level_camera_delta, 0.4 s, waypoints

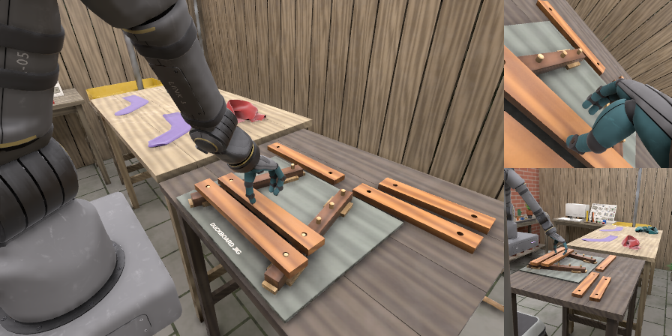R 5 347 487, -1 100 1, 80 0 60, 44, tips 12 11 104, 18 67 105, 3 68 105. Base. Camera 419, -3 50 87, 100 6 0

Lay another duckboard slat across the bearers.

R574487650500501499499t500500500i500500500m500500500 B500500500
